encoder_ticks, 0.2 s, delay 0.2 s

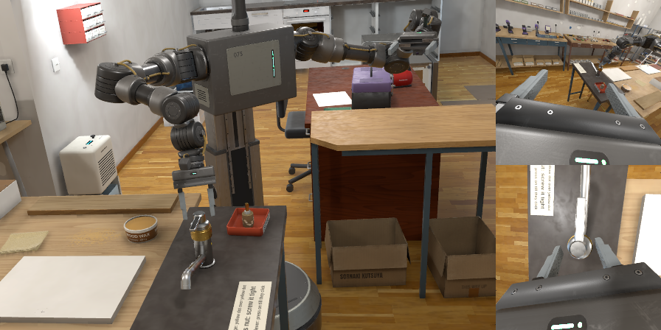R joints 103 55 -115 95 -63 -14 -31, 598 -468 154, 37 -14 -92, -35 -94 0, 62. L joints 47 64 -6 104 -62 32 -107, 534 343 450, 44 -88 -17, -90 -44 -4, 110. Torso joints 811. Base. Camera 1802 -944 800, -82 43 -37, 49 87 -8
3221,2676,738,3129,1328,1889,1695,62,2579,2781,1979,3232,1345,2411,830,110,811,0,0,2048

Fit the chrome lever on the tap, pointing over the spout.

3299,2692,751,3197,1245,1916,1745,62,2579,2782,1980,3233,1345,2410,831,110,811,0,0,2048
